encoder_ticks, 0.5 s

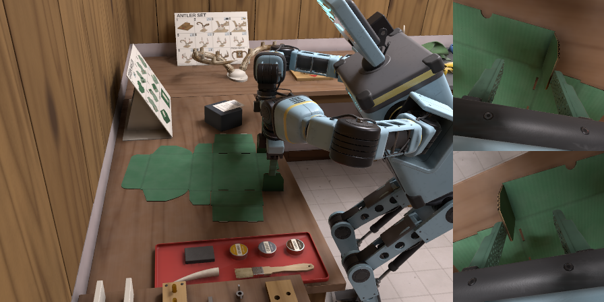R joints 123 32 -83 112 -85 84 -99, 456 -64 93, 0 21 -98, 1 98 21, 62. L joints 144 45 -108 117 -73 69 -113, 457 152 93, 0 -22 -98, -1 98 -22, 62. Torso joints 322. Base. Camera 608 1321 791, -1 -87 -49, -100 1 1
3449,2413,1099,3323,1079,3005,916,62,3683,2565,818,3378,1215,2837,767,62,322,0,0,2048

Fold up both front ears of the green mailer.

3376,2388,1081,3319,1013,2875,927,35,3596,2541,820,3382,1168,2701,789,35,320,0,0,2048
